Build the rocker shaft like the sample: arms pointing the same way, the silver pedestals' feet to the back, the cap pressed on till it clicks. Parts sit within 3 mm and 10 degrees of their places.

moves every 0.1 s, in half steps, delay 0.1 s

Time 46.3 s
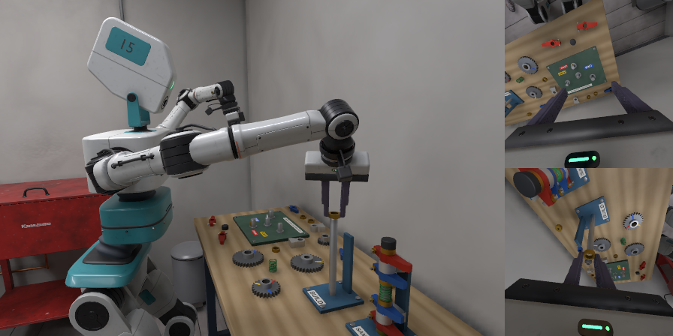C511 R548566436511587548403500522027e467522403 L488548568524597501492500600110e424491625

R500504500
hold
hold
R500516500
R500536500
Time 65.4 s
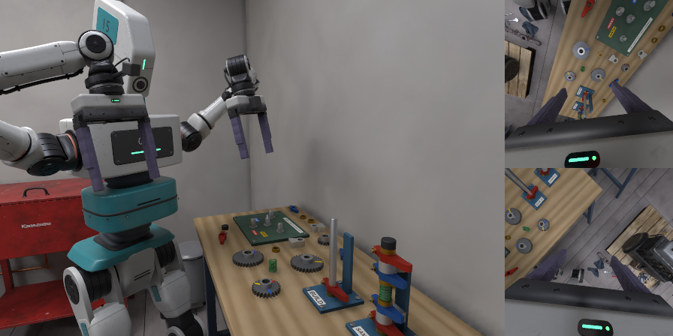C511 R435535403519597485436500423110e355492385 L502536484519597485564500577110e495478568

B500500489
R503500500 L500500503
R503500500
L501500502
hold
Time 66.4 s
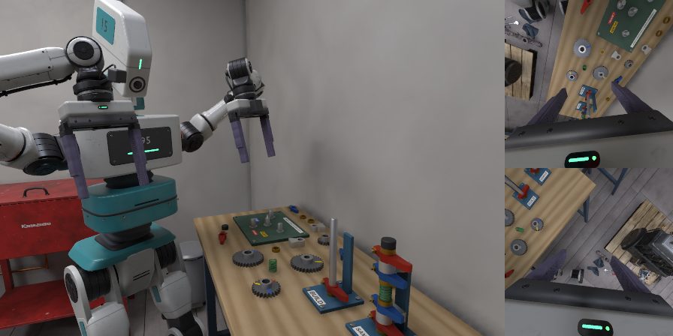C511 R432541402518597484434500425110e353494385 L506541486520597484564499577110e499485571

R500544500 L564570571501476494500
R500528500 L567574574501470492461e512578558
R498512501 L567576577501466489500
R500504500 L570574577501466489500
L568572576498466488500
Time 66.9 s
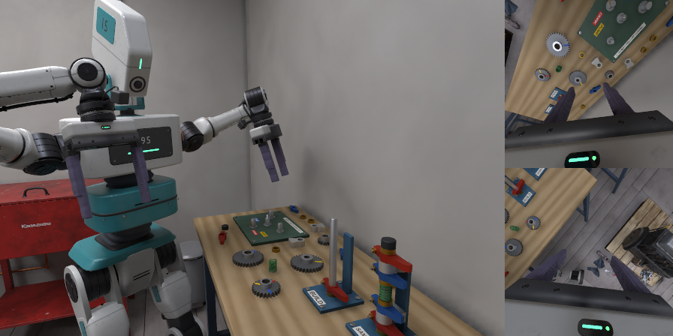C511 R432548402518597484434500425110e352497383 L524562507530595491540496591070e501505587

R500500500 L568574576498466488500
L570576577497466487500
L570574577497466487500
L568574576496466485500
L568574576496468485500
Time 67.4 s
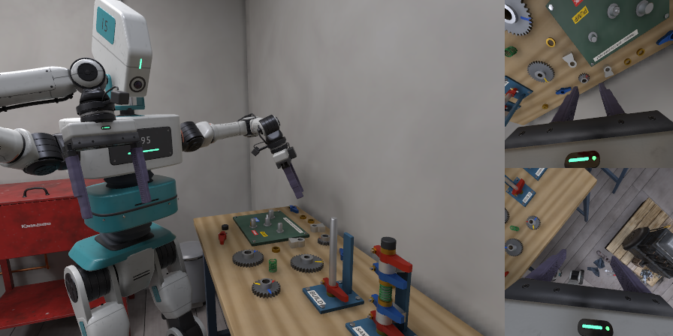C511 R432548402518597484434500425110e352497383 L543582528542591500509497600050e494525600

L566578573496472485500
L562580568495478488500e475520523
L545576551496486493500e486506514
L528570531499494496500e498498504
L516552513e506496498
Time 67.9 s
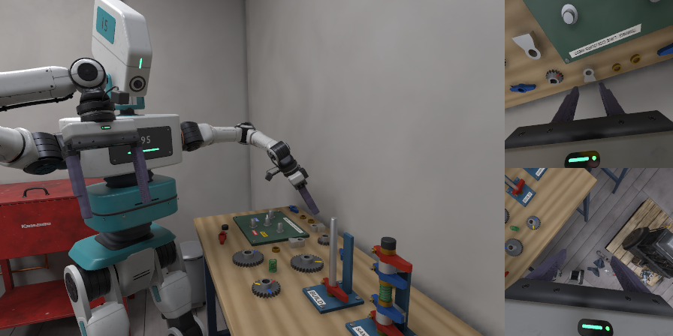C511 R432548402518597484434500425110e352497383 L557604543549587505491500600050e489530605

L505530503499500498500e507496496
L500514497
L499504498
hold
hold
hold
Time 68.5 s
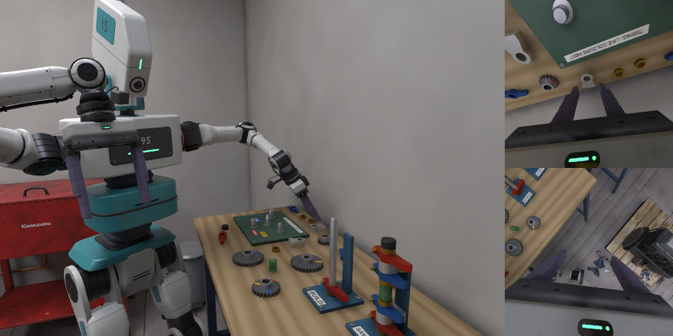C511 R432548402518597484434500425110e352497383 L557608544550587504491500600050e490529604

L499512498
L500526497
L500540497
L500546497
L499538498
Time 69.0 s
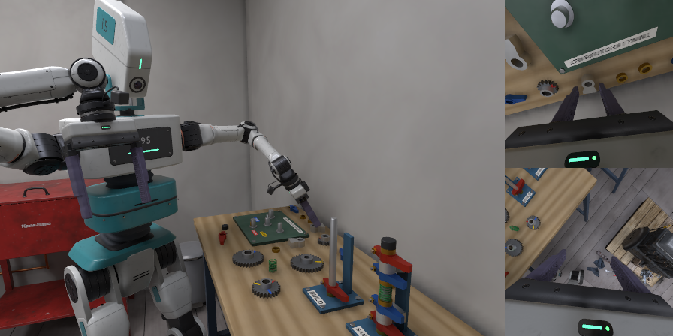C511 R432548402518597484434500425110e352497383 L557616543550587504491500600050e492528602

L499524498500500500460
L499510498500502500460
L498504501500502500460
L498500501500500500460
L499500498500500500469
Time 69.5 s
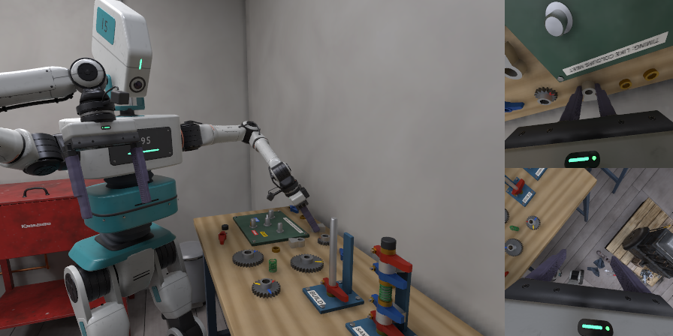C511 R432548402518597484434500425110e352497383 L557619543550587504491500600031e493528601

hold
L500498500
L500484500
L501464494
L500440472500498500500
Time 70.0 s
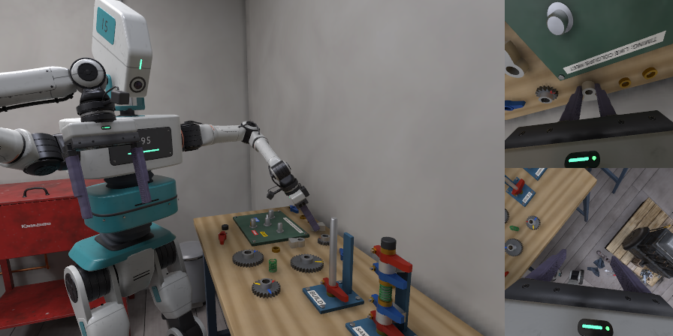C511 R432548402518597484434500425110e352497383 L557615542550587504492500600031e492528602

L498422444
L494418421500496500500
L494420411500494500500
L493422407500494500500
L493422404500494500500
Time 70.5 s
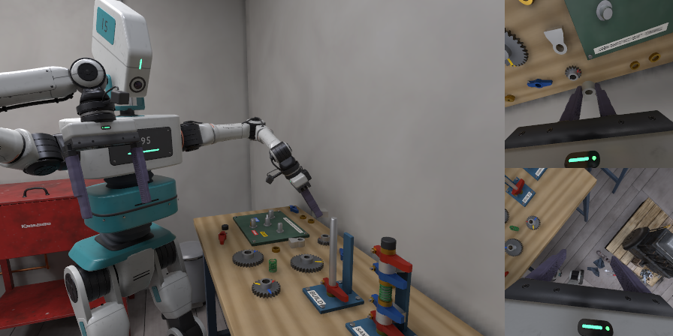C511 R432548402518597484434500425110e352497383 L556594522550587506488500599031e503522589

L493424404500492500500
L495424403500492500500
L495426403500492500500
L494428401499494498500
L491432398499494498500
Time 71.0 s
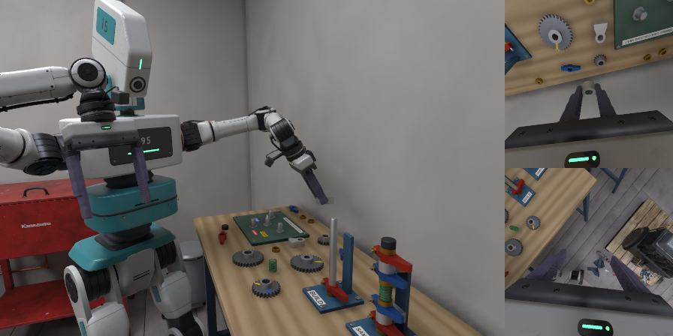C511 R432548402518597484434500425110e352497383 L554573495549587510480500598031e513511563

L491438396500494500500
L493446391500492500500
L492454387499494498500
L492466384500494497500
L493476381500494497500
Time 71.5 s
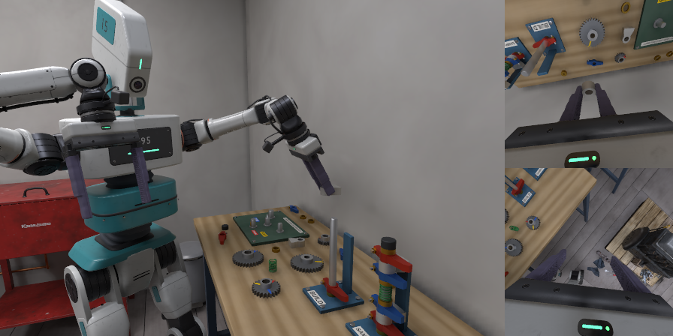C511 R432548402518597484434500425110e352497383 L551559465547587514473499596031e511504530

L493488379499496498500
L493496381497498497500
L494506399497498497500
L497514422
L501520457
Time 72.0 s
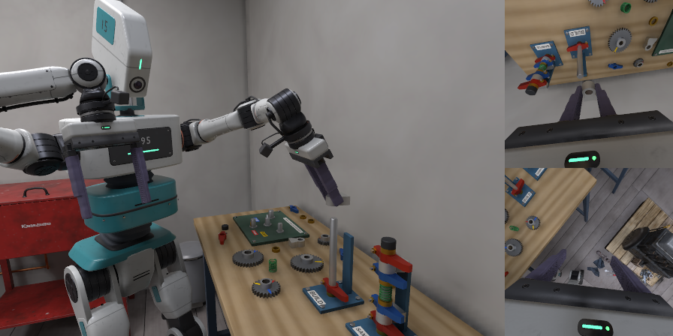C511 R432548402518597484434500425110e352497383 L549559436547587515470499595031e497507498

L503520487
L504512502
L503504503
hold
hold
hold
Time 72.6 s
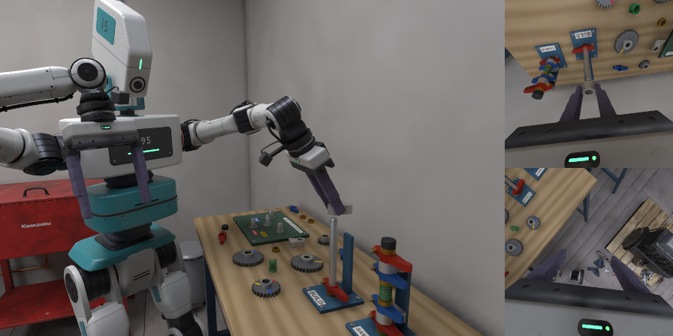C511 R432548402518597484434500425110e352497383 L549562435548587515470500595031e497509497

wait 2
L498508501
L498518501501502502500
L498522501
L500520500
hold
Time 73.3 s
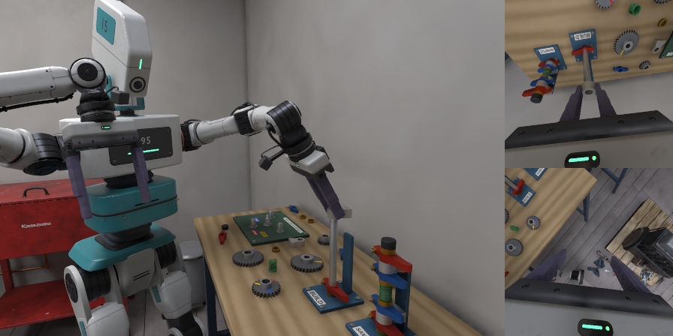C511 R432548402518597484434500425110e352497383 L549566435547587515471499596031e497510497

hold
hold
hold
hold
L498520501
L500544500
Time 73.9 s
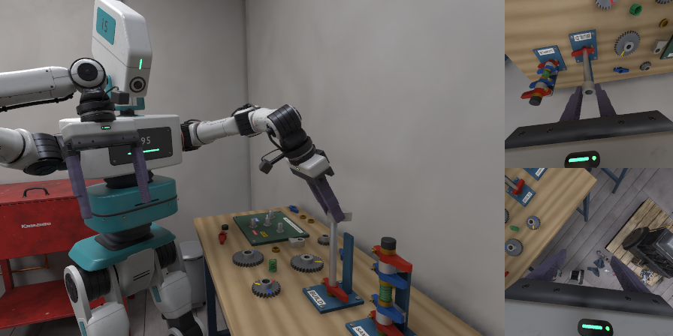C511 R432548402518597484434500425110e352497383 L549568435547587515471500596031e498511498

L499574498
L499596498
L500606500
L500608500
L500602500
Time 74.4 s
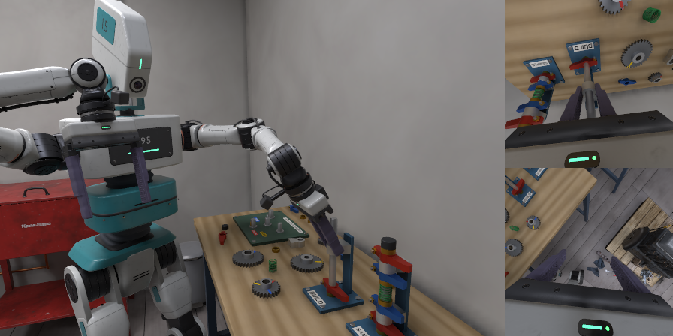C511 R432548402518597484434500425110e352497383 L549594435547587515471500596031e499524497

L500592500
L500566500
L499540498499500498512
L500516500
L500504500
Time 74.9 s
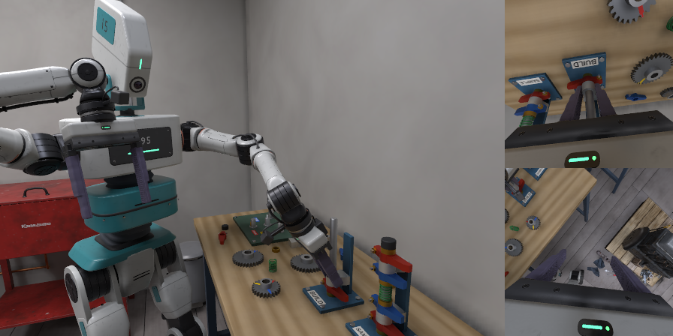C511 R432548402518597484434500425110e352497383 L549610435548587515471500596031e497533495

hold
hold
hold
L497498500
L489484496
L476470494
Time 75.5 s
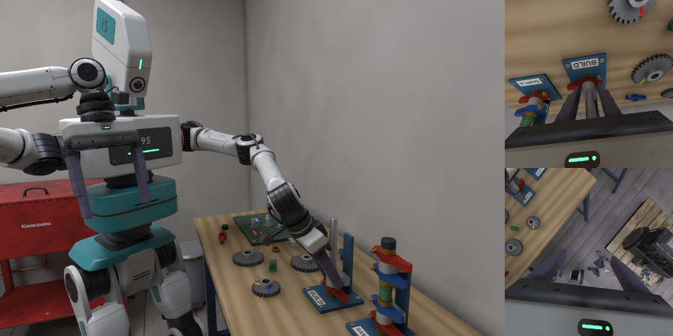C511 R432548402518597484434500425110e352497383 L548609435548587515471500596043e497532495

L449462488
L427460490
L436462527500498500500
L461466572497492500540
L483470605489480499540
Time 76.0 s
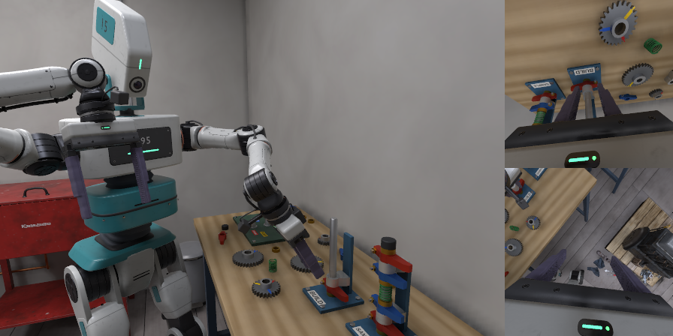C511 R432548402518597484434500425110e352497383 L534599437548586514470501595043e504523503

L497470622482468497540
L505472628478456495540
L508474629472446492540
L509474630467438491500
L511474632464432491500
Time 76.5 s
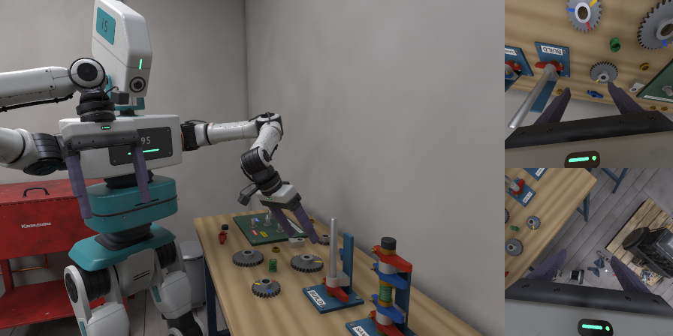C511 R432548402518597484434500425110e352497383 L534591470549586513439523576100e516517537

L512474630464430491500
L512476630465432490500e488500632
L512476630465432490500
L509476630464432491500
L511478632464432491500
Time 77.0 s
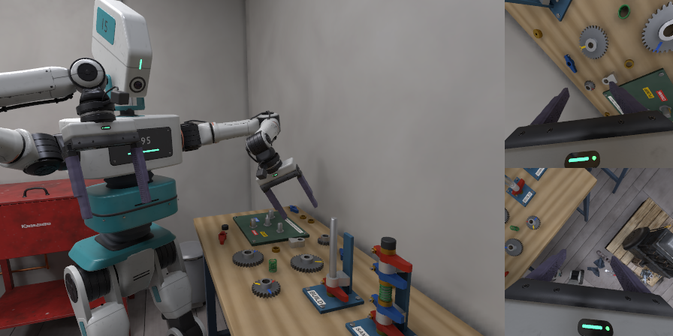C511 R432548402518597484434500425110e352497383 L536584505548587513413547513100e511519575

L511482632464432491500
L511486629465432490500
L511490629465434490500
L509494630465434490500
L509498630465434490500e386542585
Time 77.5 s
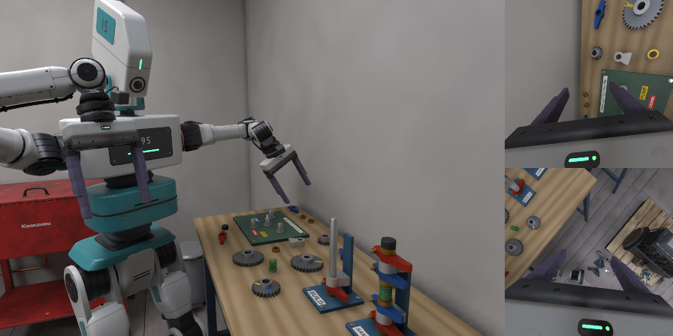C511 R432548402518597484434500425110e352497383 L539580541548587513432546443100e486528607

L511502629465434490500e384550567
L509508630464434491500
L509510630464434491500
L509512630465434490500
L510522627468440490500e415542511
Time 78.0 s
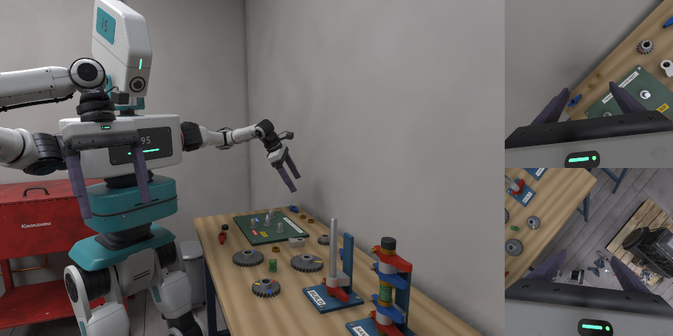C511 R432548402518597484434500425110e352497383 L542581576548587512486521403100e456540620

L509534620474450490500e429540502
L506558599482462494500e442534499
L504578574486474496500e459528495
L504586539493486498500e474526493
L502584512499494498500e485522494
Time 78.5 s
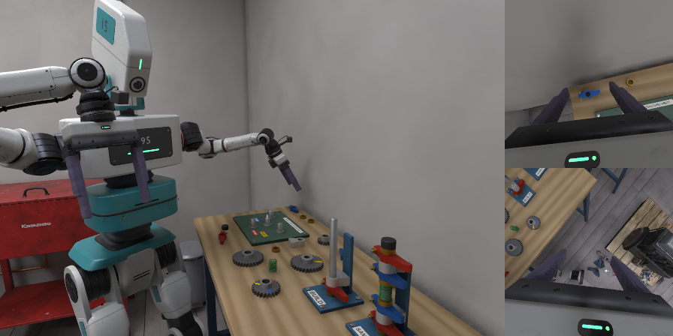C511 R432548402518597484434500425110e352497383 L544596603548587512524500403100e441550620

L500562500
L499536498
L499514498500500500500
hold
hold
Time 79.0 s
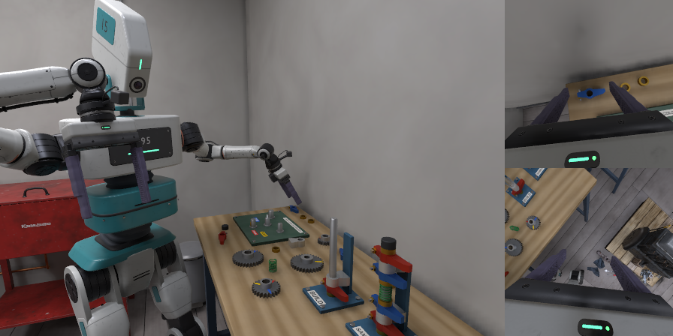C511 R432548402518597484434500425110e352497383 L544608603548587513526500403100e440551619

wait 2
L502510499
L500524497e500492503
L500540497500502500500e502480506
L499548496e506476508
L499538496e509482505
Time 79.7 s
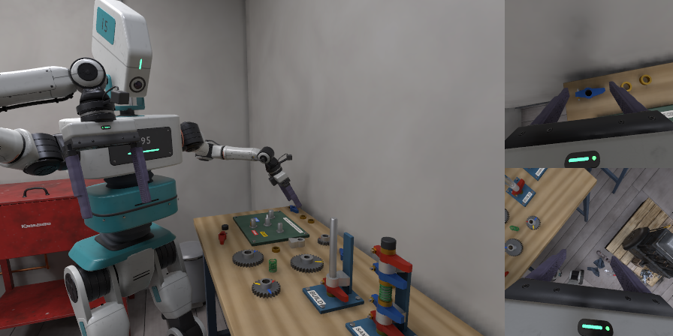C511 R432548402518597484434500425110e352497383 L544614603548587512525500403100e442548620

L500524497500500500460e507484505
L500512500500500500460
L500504500500500500460
hold
L500498500500500500460
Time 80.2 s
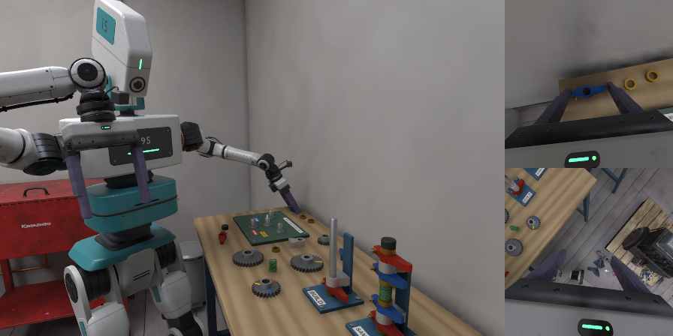C511 R432548402518597484434500425110e352497383 L544619603548587512525500403081e443546621

L500498500500500500490
L500496500500500500490
L499480498500500500490
L499460493
L501444460
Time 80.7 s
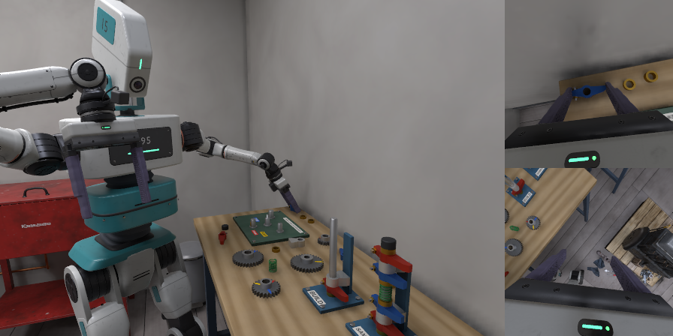C511 R432548402518597484434500425110e352497383 L544616602548587512525500403081e442545621

L504432424e531494500
L505430400e551498496
L505434390
L505438384
L504442382500498500500
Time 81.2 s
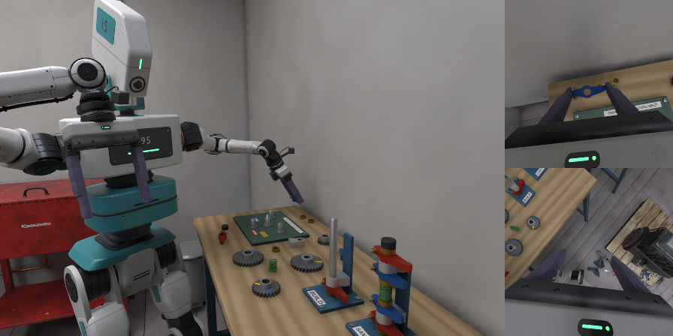C511 R432548402518597484434500425110e352497383 L545598579548587513525500403081e459541619

L505442384
L505442384
L505440381
L505440381497498500500
L504442382
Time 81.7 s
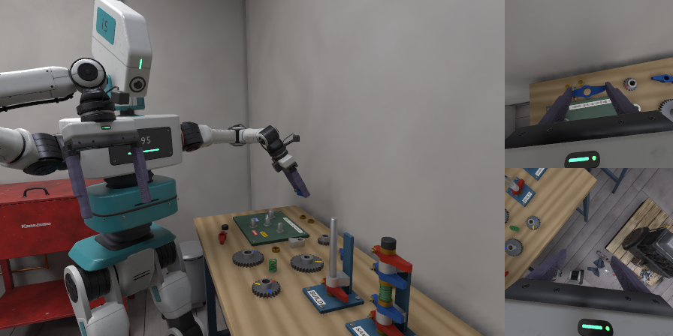C511 R432548402518597484434500425110e352497383 L546582546548587514526500404081e489528605

L504442382
L505442381500500500500e575426396
L504446380e561424389
L504450377e549438384
L505460374499498498500e538450380
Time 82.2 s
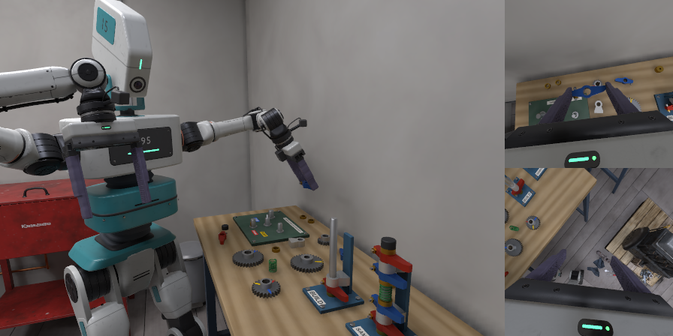C511 R432548402518597484434500425110e352497383 L547566514548587514528501404081e509510575

L505468374e526454377
L505472371
L504478370
L504484370499500498500
L505490368
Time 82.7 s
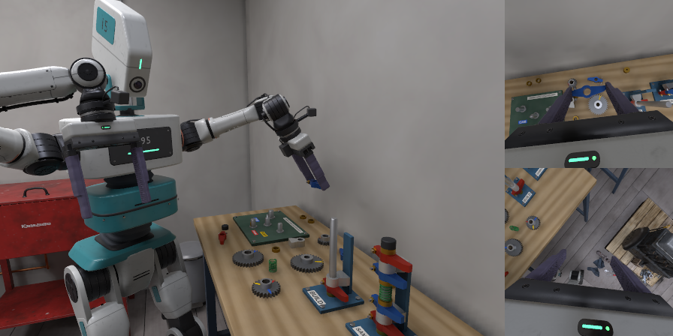C511 R432548402518597484434500425110e352497383 L548559479548587515530501404081e512501540

L505494368499500498500
L505498371
L506500376
L507504393
L507510411
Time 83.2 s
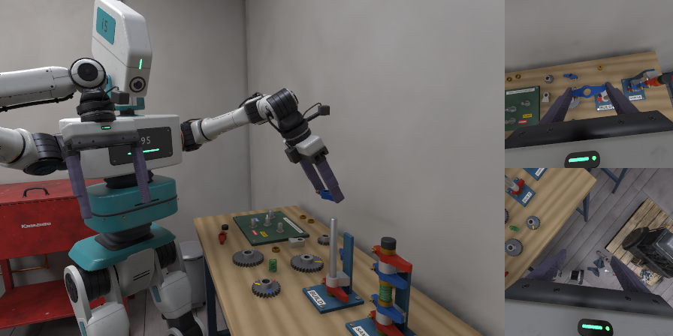C511 R432548402518597484434500425110e352497383 L549558444547587516531501405081e500504504

L507516442
L505522478
L506518498
hold
hold
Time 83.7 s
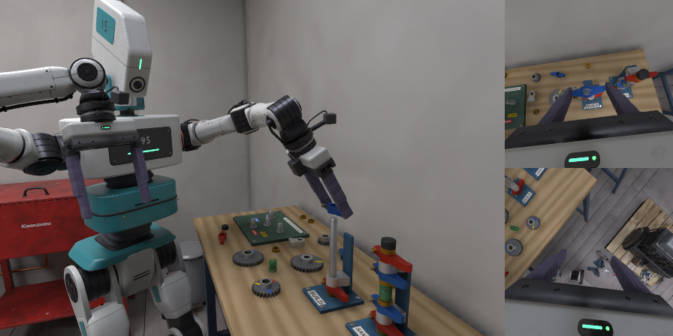C511 R432548402518597484434500425110e352497383 L550562434548587515530500405081e495508495

hold
hold
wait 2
L500510500500500503500
L497522500498498504500
L497528500
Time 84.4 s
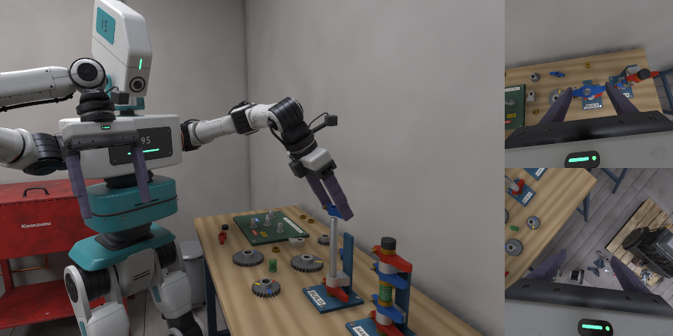C511 R432548402518597484434500425110e352497383 L549564434546587515531500405081e495509495

L500532500
L500552500
L500576500
L500596500
L500604500
